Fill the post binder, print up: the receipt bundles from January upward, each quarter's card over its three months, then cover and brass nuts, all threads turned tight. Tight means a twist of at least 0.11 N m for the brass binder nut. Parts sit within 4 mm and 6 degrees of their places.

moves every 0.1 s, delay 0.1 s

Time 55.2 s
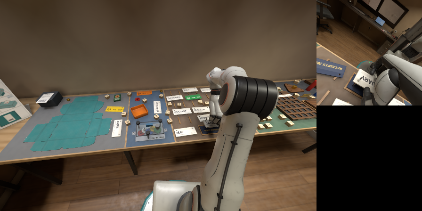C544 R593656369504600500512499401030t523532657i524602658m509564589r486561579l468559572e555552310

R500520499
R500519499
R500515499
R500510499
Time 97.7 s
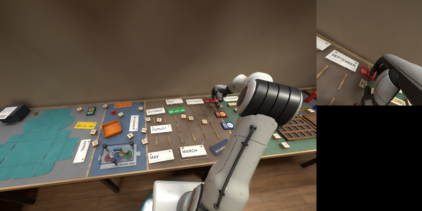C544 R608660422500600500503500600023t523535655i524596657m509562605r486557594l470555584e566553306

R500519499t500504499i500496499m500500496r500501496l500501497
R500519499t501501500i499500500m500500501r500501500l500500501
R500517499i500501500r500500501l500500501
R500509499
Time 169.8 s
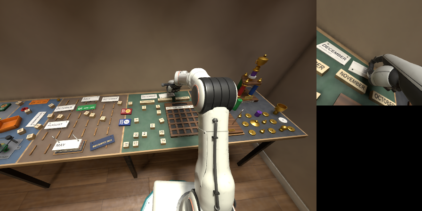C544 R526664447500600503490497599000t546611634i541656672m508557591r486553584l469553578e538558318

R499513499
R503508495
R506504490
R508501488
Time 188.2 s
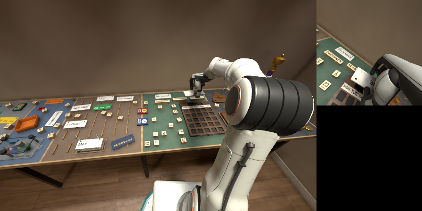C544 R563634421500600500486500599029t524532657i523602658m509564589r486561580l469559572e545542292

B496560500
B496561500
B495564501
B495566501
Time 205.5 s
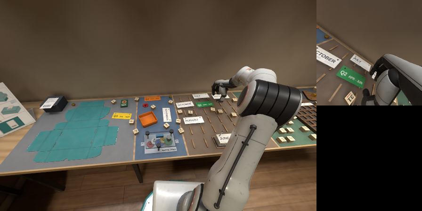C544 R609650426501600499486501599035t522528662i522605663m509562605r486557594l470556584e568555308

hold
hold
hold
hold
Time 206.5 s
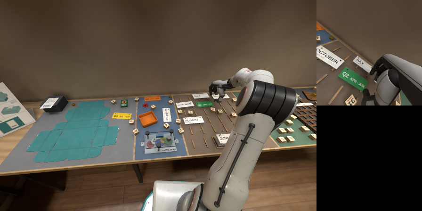C544 R603653427500600500484500599035t522528662i522605663m509562605r486557594l470556584e565554308

R463521501
R471525500
R483525500
R494519500
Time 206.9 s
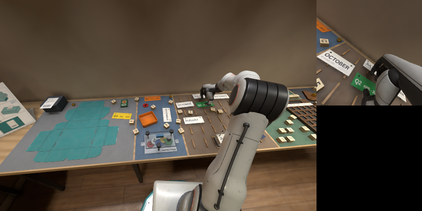C544 R588663427500600499485501599035t522528662i522605663m509562605r486557594l470556584e561554310

R499510499
hold
R500499499
hold
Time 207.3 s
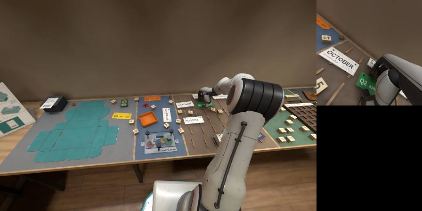C544 R588667427500600499485501599035t522528662i522605663m509562605r486557594l470556584e562555311

hold
hold
R500501499
R500502499
R500503498
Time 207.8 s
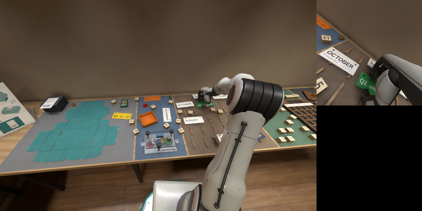C544 R588668427500600499484501599035t522528662i522605663m509562605r486557594l470556584e562555311

R500502499t500502496i500499497
R500502499t500503499i501498500r500500499
R500503499t500502497i501498497r499500500
R500503499t500501501i500499500r500500499
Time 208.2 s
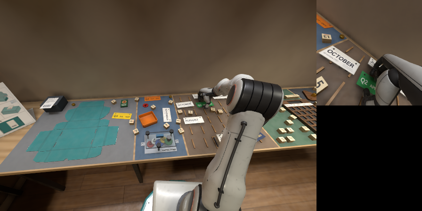C544 R588669427500600499484500599032t522530660i522603662m509562605r486557594l470556584e562555311

R500503499t500504500i500496499m500500498r500500498l500500498
Rt501507499i501494499m500500495r500500496l501500496
Rt501508498i501493498r500500496l501501496
Rt500502499i500497499m500500495r500500496l501501496
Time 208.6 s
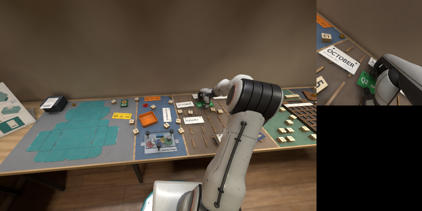C544 R588669427500600500484500599027t522533659i523601660m509562602r486557591l470556581e562556311

Ri500498499m500500496r500500496l500501497
Rm500500496r500501497l500501497
Rt500501500
hold
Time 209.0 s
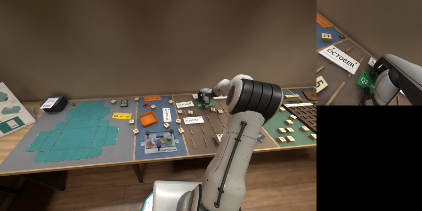C544 R588670427500600500485500599028t522533659i523601660m509562596r486557586l470557577e562556312

hold
R500500499
R500499499
Rt500501498i500497498m500500501r500501500l500500501
R500498499
hold
R499497499t500503499
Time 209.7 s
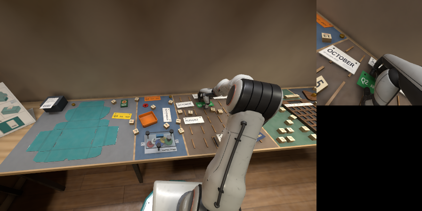C544 R588669427500600499484501599028t522532658i523600659m509562597r486558586l469557578e562556311

R499496499i500498499
R500495499
R500494500
R500491500
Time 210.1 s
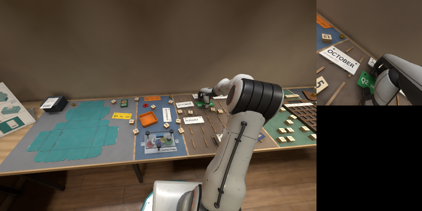C544 R588668427500600499485501599028t522532658i523600659m509562597r486558586l469557578e562555311

R500483499
R500473499
R499461499
R499453499
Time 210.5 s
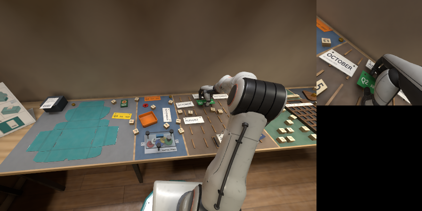C544 R588659427500600500485500599028t522532658i523601659m509562597r486558586l469557578e560552307

R501446496
R504450490500500500500
R511464475
R518482459500501500500
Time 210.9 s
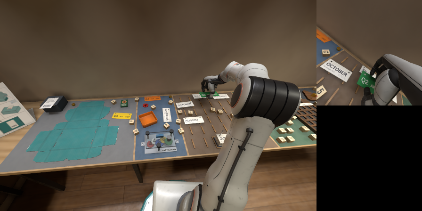C544 R589638424500600501485499599028t522532658i523601659m509562597r486558586l469557578e558546298

R523493450
R523497449499502501500
R523498448
R522499449498501500500
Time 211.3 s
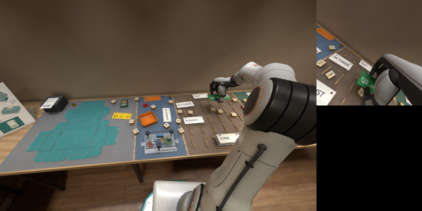C544 R599634403500600501487499599028t522532658i523601659m509562597r486558586l469557578e556540284

R523499448498502500500
R523499448
R524498447499501500500
R523498448499501500500
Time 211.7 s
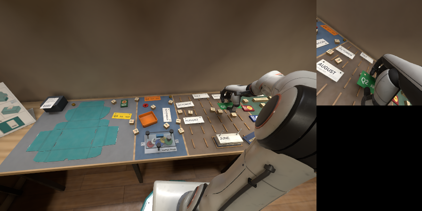C544 R609634381500600501489499599028t522532658i523601659m509562597r486558586l469557578e552537273

R521499451498502500500
R519500456
R516500465498501500500
R511499476
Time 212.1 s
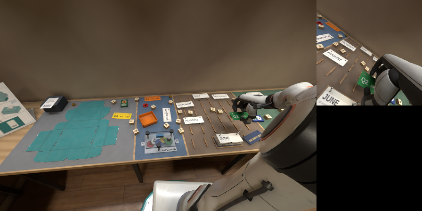C544 R618633361500600502492499600028t522532658i523601659m509562597r486558586l469557578e548536266

R505500487
hold
hold
R500500500
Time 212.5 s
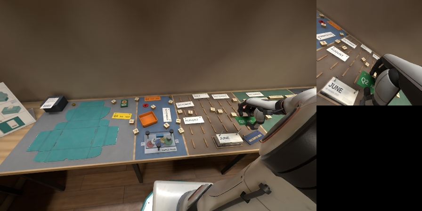C544 R620633357500600501492499600028t522532658i523601659m509562597r486558586l469557578e548536266

hold
hold
hold
hold
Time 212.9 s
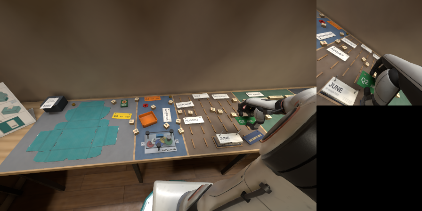C544 R620633357500600500492500600028t522532658i523601659m509562597r486558586l469557578e548536266

hold
R500500500
hold
hold
hold
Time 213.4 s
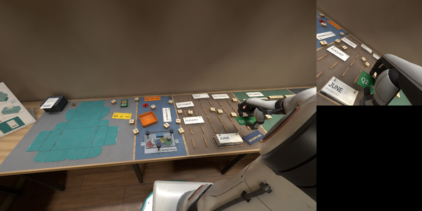C544 R620633357500600500492500600028t522532658i523601659m509562597r486558586l469557578e549536266

R493505495
R486511490500501499500
R479516486
R476518484501500499500
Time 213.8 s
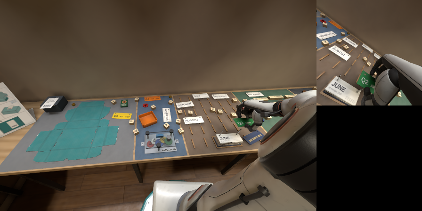C544 R617636354501600500493500600028t522532658i523601659m509562597r486558586l469557578e544536263

R478516484
R482510487500500499500
R484507489
R487504491
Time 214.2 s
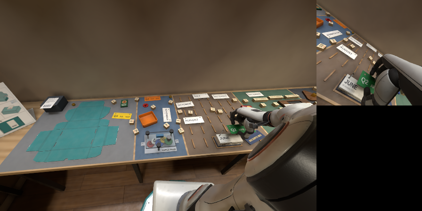C544 R608643348502600501493499600028t522532658i523601659m509562597r486558586l469557578e537535258

R493502495
R498500498
hold
hold
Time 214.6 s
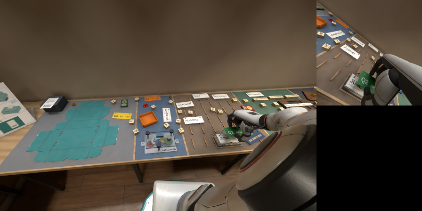C544 R605643346502600501493499600028t522532658i523601659m509562597r486558586l469557578e536536257

hold
hold
hold
R498500500
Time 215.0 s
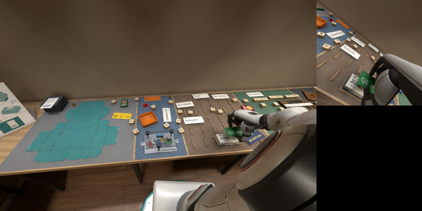C544 R605643346502600501493499600028t522532658i523601659m509562597r486558586l469557578e536536257

R496499499
R495499499
R495499499
R494500499
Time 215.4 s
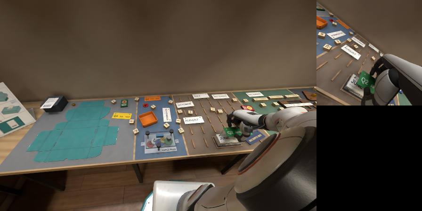C544 R603643346502600501493499600028t522532658i523601659m509562597r486558586l469557578e534536256

R494500498500500501500
R494500498
R495500499
R495500499
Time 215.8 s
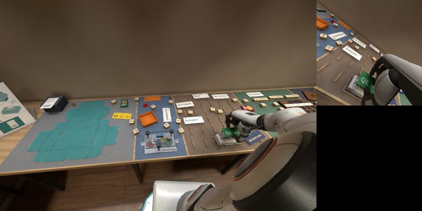C544 R601643345501600501493499600028t522532658i523601659m509562597r486558586l469557578e533536254

R496500499
R497501500
R499503502
R500504503
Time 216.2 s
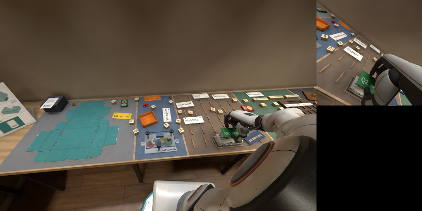C544 R599644345501600501493499600028t522532658i523601659m509562597r486558586l469557578e532536254

R501504501
R500504499
R500505499
R500504500
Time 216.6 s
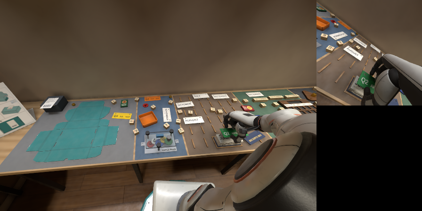C544 R599646345501600501493499600028t522532658i523601659m509562597r486558586l469557578e534536255

R500502500
hold
R500500500
hold
hold
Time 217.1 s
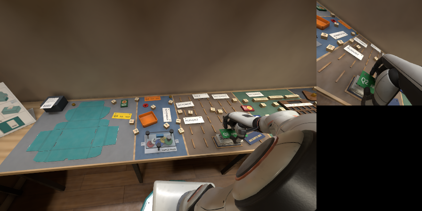C544 R600647345501600501493499600028t522532658i523601659m509562597r486558586l469557578e534536255

R500501500
R500504500
R500505500499500500500
R500505500
R500504500
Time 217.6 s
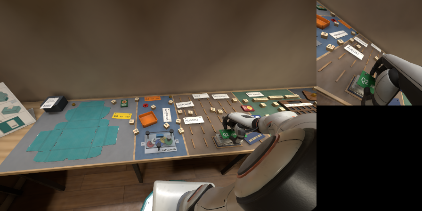C544 R600649345501600500493500600028t522532658i523601659m509562597r486558586l469557578e535536256

R500502499
hold
hold
R500503500
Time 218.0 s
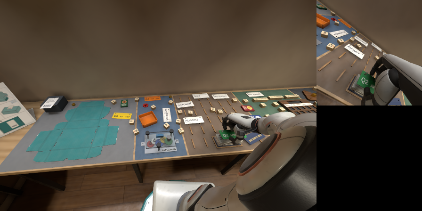C544 R600650345501600500493500600028t522532658i523601659m509562597r486558586l469557578e535536256

R500508500
R500513500
R499516500
R499514500
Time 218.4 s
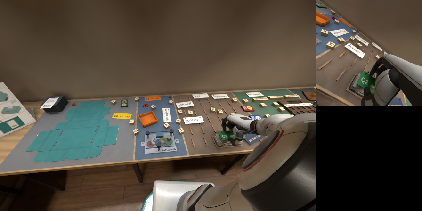C544 R600654345501600500493500600028t522532658i523601659m509562597r486558586l469557578e538535258

R500511499
R500506499
R500504500
R500503500
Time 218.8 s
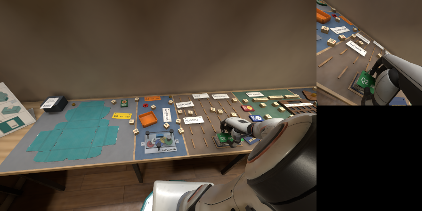C544 R600658345501600500493500600028t522532658i523601659m509562597r486558586l469557578e540535260

R500503500
hold
hold
hold
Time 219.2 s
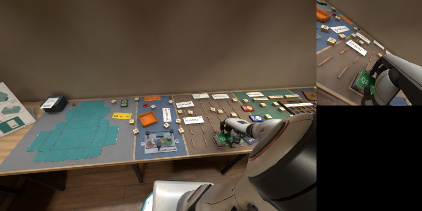C544 R600659345501600500493500600028t522532658i523601659m509562597r486558586l469557578e540535260

Rt500501500i500499499
R500498500t500501500i500499500
R500497500t499499501i499501502
R500497500t497499502i499502504
R499496499t499498503i499502504
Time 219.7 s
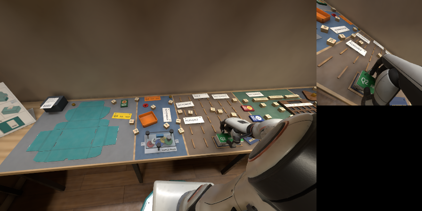C544 R600659345501600500493500600029t522532658i523601660m509562597r486558586l469557578e540535260

R500494499t499499503
R500486500t499499502
R500477500t498499502i500501501m500500503r500499503l500499502
R500465500500500501500t500498501m500500506r500498504l501498504
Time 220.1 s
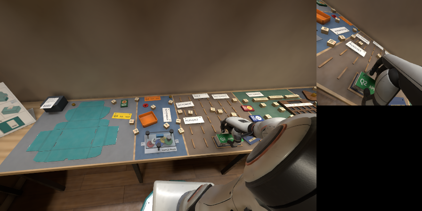C544 R600654345501600500493500600031t520530662i522603663m509562597r486558586l469557578e536535257

R501459503t501496504i499504504m500500506r500498504l501498504
R502465517t502494510i499509514m500500505r500500503l501499503
R503474533500499501500t501490512i500508512r500500503l500500503
R504486545t500487509i501514508m500500502
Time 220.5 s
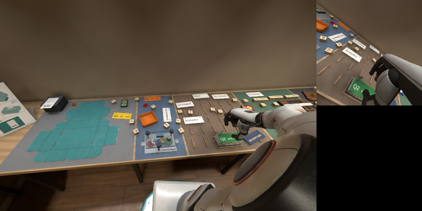C544 R600639350501600500493500600041t521524670i521611674m509562604r486557591l470555583e536536256

R504496550t498483504i501517502r499500502
R504500552501499500500t501487502i500514501
R505500552t502491501
R504499551501499500500t501496500
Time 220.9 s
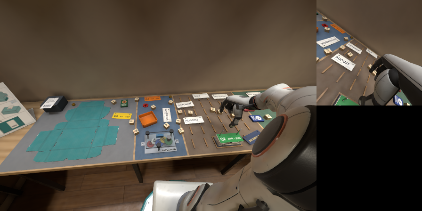C544 R602637372500600499491501600068t521506677i522629678m509562605r486557594l469555584e547536269

R504499551
R505499553
R505500552502499499500
R504501551
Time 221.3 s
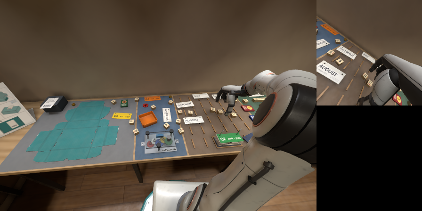C544 R604637394499600498490502599070t521504677i522629678m509562605r486557594l469555585e557541284

R504502552
R504505551503499500500
R504508551
R505512550
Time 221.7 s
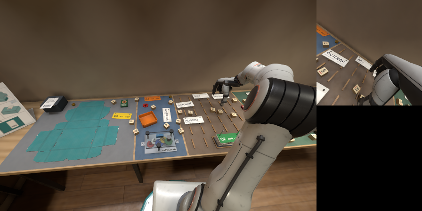C544 R605638417499600499488501599070t521504677i522629678m509562605r486557594l469555585e564550301

R504515548502500499500
R504517545
R503517539502499499500
R503515530
